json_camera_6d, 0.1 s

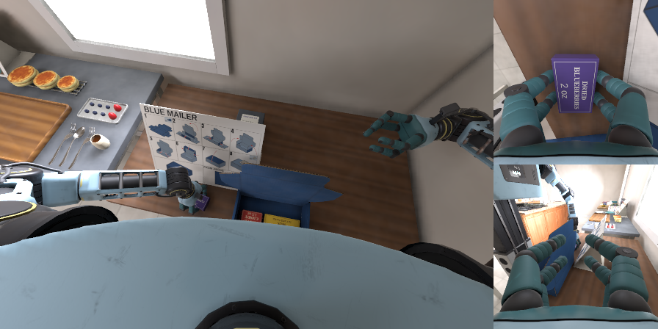R 326 -70 466, -99 13 -1, -12 -91 40, 26, tips 19 -21 131, 19 21 131, -19 21 131, -19 -21 131. L -197 138 728, 0 41 91, 37 -85 38, 49, tips 18 32 131, 19 -33 131, -19 -33 131, -19 32 131. Base. Head 6 66. Camera 1519, 0 -41 -91
{"right": {"position": [0.326, -0.070, 0.466], "rotation": [-0.041, -0.399, -0.916, -0.124, -0.908, 0.401], "gripper": 0.026, "thumb": [0.019, -0.021, 0.131], "index": [0.019, 0.021, 0.131], "middle": [-0.019, 0.021, 0.131], "ring": [-0.019, -0.021, 0.131]}, "left": {"position": [-0.197, 0.138, 0.728], "rotation": [-0.928, -0.339, 0.152, 0.371, -0.849, 0.377], "gripper": 0.049, "thumb": [0.018, 0.032, 0.131], "index": [0.019, -0.033, 0.131], "middle": [-0.019, -0.033, 0.131], "ring": [-0.019, 0.032, 0.131]}, "base": [0.000, 0.000, 0.000], "head": [0.106, 1.150]}

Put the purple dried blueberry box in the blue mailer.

{"right": {"position": [0.325, -0.071, 0.466], "rotation": [-0.041, -0.399, -0.916, -0.124, -0.908, 0.401], "gripper": 0.026, "thumb": [0.019, -0.021, 0.131], "index": [0.019, 0.021, 0.131], "middle": [-0.019, 0.021, 0.131], "ring": [-0.019, -0.021, 0.131]}, "left": {"position": [-0.194, 0.133, 0.708], "rotation": [-0.928, -0.338, 0.155, 0.371, -0.845, 0.385], "gripper": 0.034, "thumb": [0.018, 0.019, 0.128], "index": [0.019, -0.013, 0.126], "middle": [-0.019, -0.012, 0.126], "ring": [-0.019, 0.013, 0.126]}, "base": [0.000, 0.000, 0.000], "head": [0.106, 1.149]}
